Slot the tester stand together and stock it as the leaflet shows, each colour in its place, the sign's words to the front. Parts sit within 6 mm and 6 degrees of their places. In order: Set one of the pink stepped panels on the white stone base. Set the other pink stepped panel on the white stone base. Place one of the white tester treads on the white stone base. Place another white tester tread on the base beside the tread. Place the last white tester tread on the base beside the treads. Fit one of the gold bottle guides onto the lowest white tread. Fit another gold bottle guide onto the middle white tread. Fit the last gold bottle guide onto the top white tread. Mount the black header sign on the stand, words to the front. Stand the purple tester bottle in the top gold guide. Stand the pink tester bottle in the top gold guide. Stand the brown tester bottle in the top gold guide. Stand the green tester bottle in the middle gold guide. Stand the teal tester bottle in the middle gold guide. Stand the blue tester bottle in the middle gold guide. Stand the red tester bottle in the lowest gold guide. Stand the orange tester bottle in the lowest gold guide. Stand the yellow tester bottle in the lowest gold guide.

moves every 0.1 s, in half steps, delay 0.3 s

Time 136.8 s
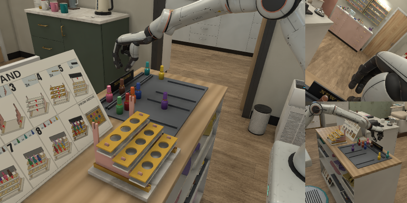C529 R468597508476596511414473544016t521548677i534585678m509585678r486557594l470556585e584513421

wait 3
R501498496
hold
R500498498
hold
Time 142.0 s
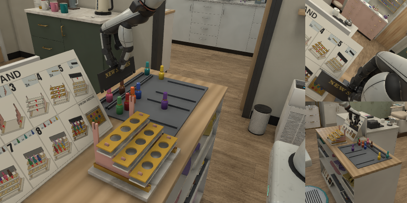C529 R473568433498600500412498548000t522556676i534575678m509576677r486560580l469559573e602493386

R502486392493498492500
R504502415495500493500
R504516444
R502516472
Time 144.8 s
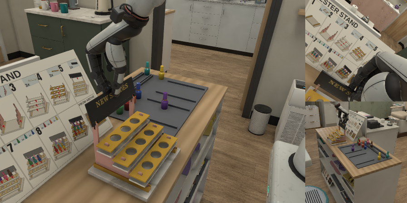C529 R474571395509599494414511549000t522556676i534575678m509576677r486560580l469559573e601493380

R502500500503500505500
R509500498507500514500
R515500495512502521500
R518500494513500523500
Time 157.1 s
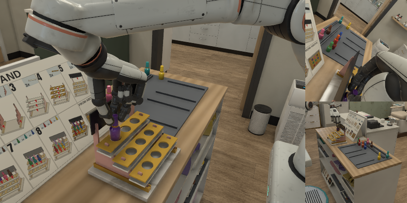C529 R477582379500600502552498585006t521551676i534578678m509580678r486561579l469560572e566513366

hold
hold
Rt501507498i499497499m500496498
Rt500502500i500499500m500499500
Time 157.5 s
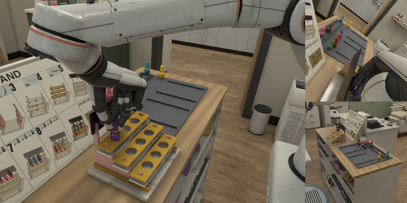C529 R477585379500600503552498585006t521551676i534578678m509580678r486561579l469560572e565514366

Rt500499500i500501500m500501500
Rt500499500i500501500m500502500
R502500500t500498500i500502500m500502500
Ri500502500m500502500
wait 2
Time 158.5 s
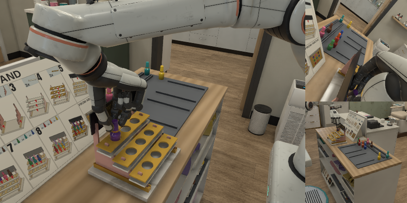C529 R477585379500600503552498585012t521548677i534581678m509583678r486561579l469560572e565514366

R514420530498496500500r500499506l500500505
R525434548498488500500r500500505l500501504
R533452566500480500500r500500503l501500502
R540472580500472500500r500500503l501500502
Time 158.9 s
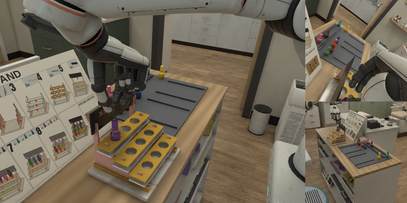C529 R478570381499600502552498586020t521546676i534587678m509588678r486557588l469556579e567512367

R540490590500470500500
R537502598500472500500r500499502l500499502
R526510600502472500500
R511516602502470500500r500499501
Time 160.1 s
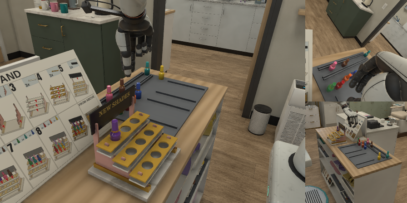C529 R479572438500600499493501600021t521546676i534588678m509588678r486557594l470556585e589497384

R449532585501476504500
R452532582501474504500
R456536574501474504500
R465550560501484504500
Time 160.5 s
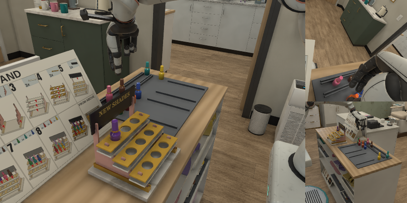C529 R468579457500600500475500597021t521546676i534588678m509588678r486557594l470556585e579504392

R475560542501494504500
R487562524
R496552511
R500528502502500502500
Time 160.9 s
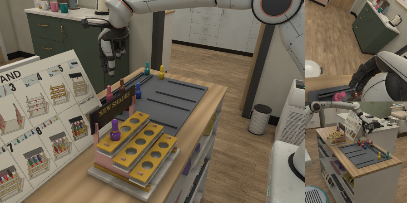C529 R459589471500600499461501592021t521546676i534588678m509588678r486557594l470556585e571512401

hold
hold
R502516498
R500534498
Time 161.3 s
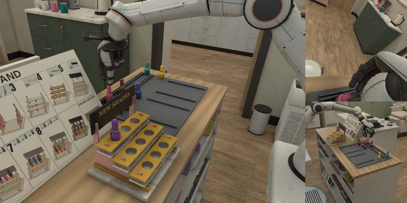C529 R457597474499600499460500592021t521546676i534588678m509588678r486557594l470556585e568515404

R500540498
R500532500
R502516500
hold
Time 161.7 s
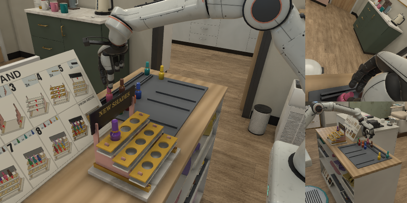C529 R457602473499600500460500592021t521546676i534588678m509588678r486557594l470556585e568516404

hold
R502498498500498500500t500502500i500497500m500497500
Rt500505500i500495500m500495500
Ri500495500m500495500
Rt500504500i500494500m500495500
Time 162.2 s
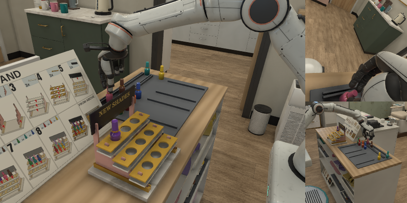C529 R457606473499600500460500592021t521546676i534588678m509588678r486557594l470556585e567517404

Rt500504500i500494500m500495500
Rt500499500i500494500m500494500
R502498500i500494500m500500499
Rt501505499i499498499m500498499
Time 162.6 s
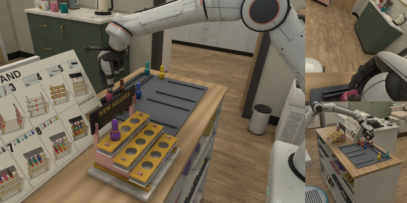C529 R457606473499600500460500591011t521550677i534582678m509583678r486557594l470556585e567517404

Rt501511497i499499498m500498498r500501497l500500497
Rt501512497m500496499r500500496l501500496
Rt501509497i499497499m499495498r500500496
Ri499496499r500500496l501501496
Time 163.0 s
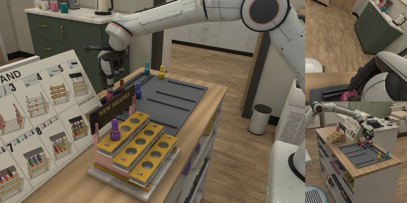C529 R457606473499600500460500591009t521548677i534577679m509580678r486557594l470556585e567517404

Rr500500496
Rr500500496l501501497
Rt500508498r500501496l500501497
R502492500
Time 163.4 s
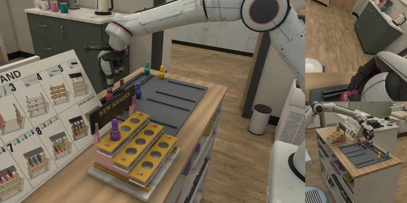C529 R457606473499600500460500591007t522551676i534579678m509580678r486557589l470556580e567517404

R502468498r499501496l500501497
R505438497
R510414490r499501497l500501497
R518412481500500500500t500509498i499496499r500502498
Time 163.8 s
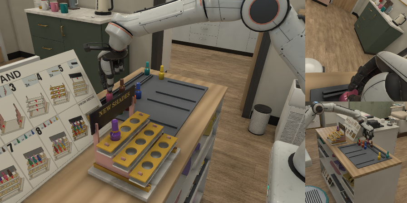C529 R457606473499600500460500592007t521551676i534578678m508580678r486558584l470558576e567517404

R531418468500502500500m500495498r500502498l500501498
R544426454500506500500t500510497i499495498m500494497r500502498
R557446443500516500500t500511497r499502498
R565464434500528500500
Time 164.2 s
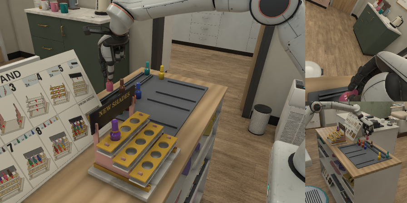C529 R459590471499600500460499592006t521551676i534578678m508580678r486559581l469559573e571512402

R571480427498530498500
R573490424498526498500
R576494422498524498500
R576496422499522496500
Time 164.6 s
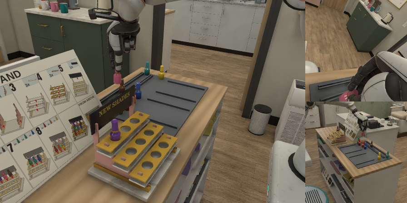C529 R470578459497600501471498596006t521552677i534578678m509580678r485561579l469559572e583502393

R576496420497522495500
R572496421497524495500
R563496415496528497500
R548496408496530497500
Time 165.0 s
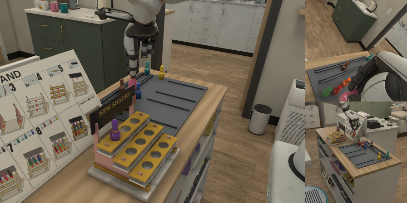C529 R486576442496600501489499599006t521552677i534578678m509580678r485561579l469559572e596495385

R520496404497532495500
R492498400497534495500
R465498405497534495500
R448496409497536495500
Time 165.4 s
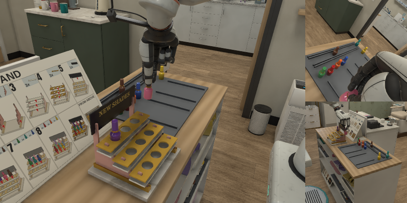C529 R499575424496600501510500600006t521552677i534578678m509580678r485561579l469559572e604492380

R438498415496534497500
R439502422496532499500
R455514441496524499500
R474526466496512499500
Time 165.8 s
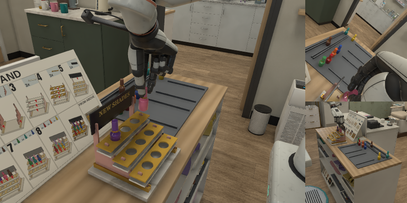C529 R494573403498600501536500593006t521552677i534578678m509580678r485561579l469559572e590497375

R490520488
R498506498
hold
hold
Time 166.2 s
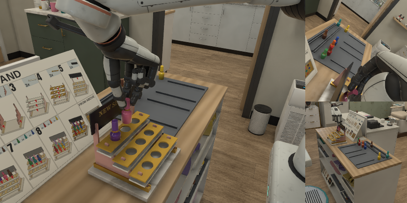C529 R484576390499600500552500586006t521552677i534578678m509580678r485561579l469559572e574506371

hold
hold
Rt499511497i499496499m500493497
R504498503
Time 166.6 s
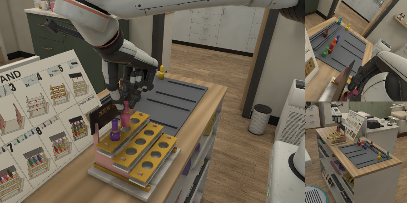C529 R483577389499600499552501586006t521552677i534578678m509580678r485561579l469559572e573506371

R504498503500502500500
hold
hold
R502506500
R502514500502498498500
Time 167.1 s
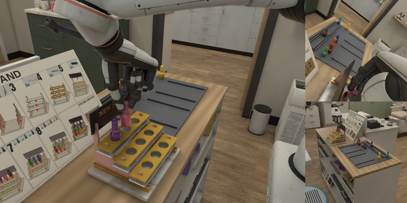C529 R483577389499600499552501585006t521552677i534578678m509580678r485561579l469559572e573506371

R502518500
R502514498
R504512501
R504516501
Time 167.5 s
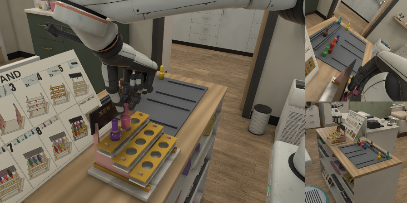C529 R483580389500600500552500586006t521552677i534578678m509580678r485561579l469559572e573507371

R504518501
R502516500
R502508500
hold
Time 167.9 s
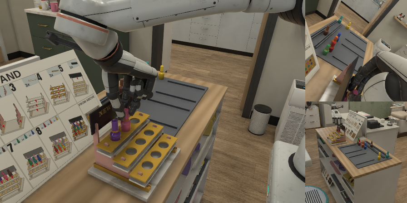C529 R483583389500600500552500586006t521552677i534578678m509580678r485561579l469559572e572507371

hold
Rt499508497i499497499m500494497
Rt500503499i500499500m500498499
Rt500499500i500501500m500501500
Rt500499500i500502500m500502500
Rt500498500i500502500m500502500
Rt500498500i500503500m500503500
Rt500497500i500503500m500503500
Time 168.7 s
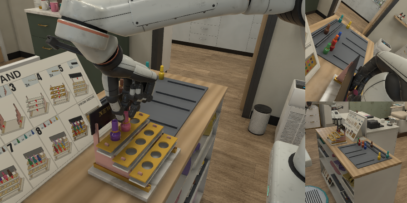C529 R483585389500600500552500586007t521551677i534578678m509581678r485561579l469559572e572508371

Rt500498500
R504492503i500504500r500498503l501498503
R504468503t500497500i500505500m500503500r500498505l500498505
R501440504t501498500r501496507l500497508
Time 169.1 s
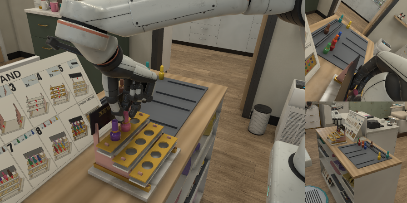C529 R483585389500600500552500586013t521548677i534581678m509584678r485561579l469559572e572508371

R501422513r501498508l500498507
R502422529r500500506l501500504
R501436553500492500500r500500506l501500502
R501458574500482500500r500500503l501500502
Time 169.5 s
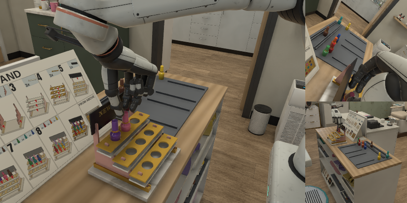C529 R483579389499600500552500586020t521545677i534587678m509587678r486558584l469557577e573507371

R501486590500478500500r500500503l501499503
R501504600500476500500
R499516600502476502500
R499520602502476502500
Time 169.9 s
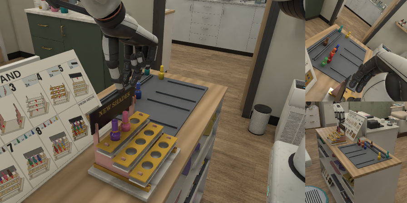C529 R483565400499600500546500589021t522545677i534587678m509588678r486557592l469556582e575505375

R497524600502478502500
R495526599502478502500
R493530599502478502500
R492532598504476503500
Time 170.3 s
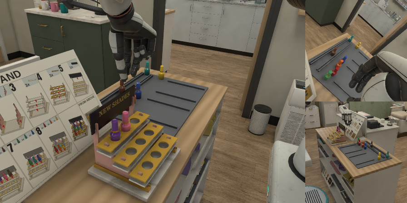C529 R482568422500600499529501596021t522545677i534587678m509588678r486557593l470555584e580502381

R488536596503472505500
R486538593501470504500
R485540593502472502500
R482542594502472502500
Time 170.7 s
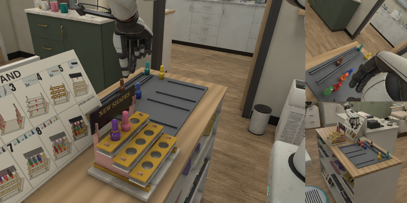C529 R479575443500600499512501599021t522545677i534587678m509588678r486557593l470555584e581502388

R480544594501472504500
R479542592503472505500
R479544592503472505500
R479542590501472504500
